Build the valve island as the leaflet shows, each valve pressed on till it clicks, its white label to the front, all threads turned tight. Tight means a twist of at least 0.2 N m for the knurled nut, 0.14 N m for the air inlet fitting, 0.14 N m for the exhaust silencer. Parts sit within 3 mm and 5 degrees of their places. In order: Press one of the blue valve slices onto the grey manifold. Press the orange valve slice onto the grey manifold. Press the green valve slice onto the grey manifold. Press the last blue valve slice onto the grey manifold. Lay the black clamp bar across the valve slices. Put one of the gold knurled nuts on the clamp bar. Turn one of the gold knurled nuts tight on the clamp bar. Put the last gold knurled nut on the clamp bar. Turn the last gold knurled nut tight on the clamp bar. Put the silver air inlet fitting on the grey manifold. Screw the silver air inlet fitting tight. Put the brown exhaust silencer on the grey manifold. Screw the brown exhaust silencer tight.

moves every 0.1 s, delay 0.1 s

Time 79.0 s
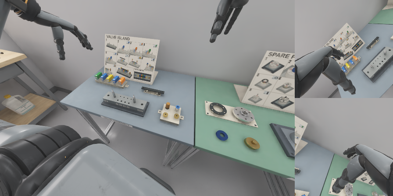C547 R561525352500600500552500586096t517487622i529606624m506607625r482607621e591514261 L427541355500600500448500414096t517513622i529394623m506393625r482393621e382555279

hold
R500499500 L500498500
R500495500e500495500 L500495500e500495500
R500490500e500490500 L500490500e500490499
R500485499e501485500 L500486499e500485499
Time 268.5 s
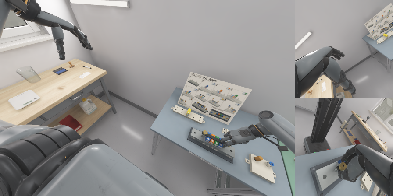C547 R621653298500600501401500487032t516523623i526571625m506571624r487540564e617575225 L426541355500600500448500414096t517513622i529394623m506393625r482393621e382555279

R500499500499440498500
R501500500499440498500r500500501e489495528
R501500500499448498500
R500499500499470499500
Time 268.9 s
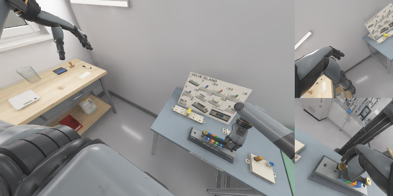C547 R621652298500600502447501416032t516523623i526571625m506571625r487540566e611574240 L426541355500600500448500414096t517513622i529394623m506393625r482393621e382555279

R500500500499490499500t500500501
hold
hold
hold
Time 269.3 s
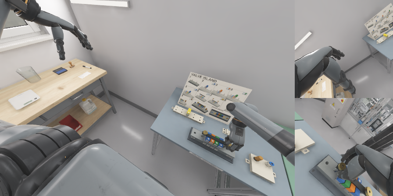C547 R621652299500600501462501408032t516522624i526571625m506571625r487540566e611574243 L426541355500600500448500415096t517513622i529394623m506393625r482393621e382555279

R500500500500501500500t500502500i500499500m500499500
R500499499500503500500t500506500i500495500m500495500
hold
Rt500506500i500495500m500495500
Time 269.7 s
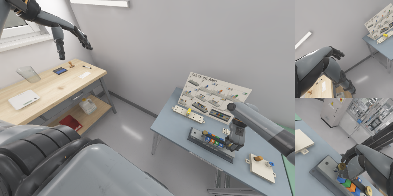C547 R621652298501600500459501409026t516526624i525568625m506568625r487540566e611574243 L427541355500600500448500415096t517513622i529394623m506393625r482393621e382555279

Rt500501500i500495500m500495500
Ri500495500m500495500
Ri500500499m500497500
Rt502517495i499493497m500494497r500500499
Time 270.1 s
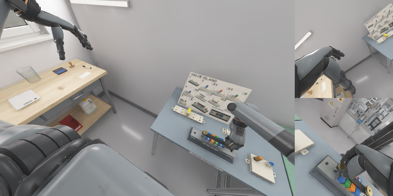C547 R621652298501600500459501409021t516526624i525564625m506564625r487540566e611573243 L426541355500600500448500415096t517513622i529394623m506393625r482393621e382555279

Rt504531488i499486495m500489494r500500497
Rt504535486i499484495m500486493
Rt504528490i499487496m500489495r500500497
Rt504527490i499486496r500500497
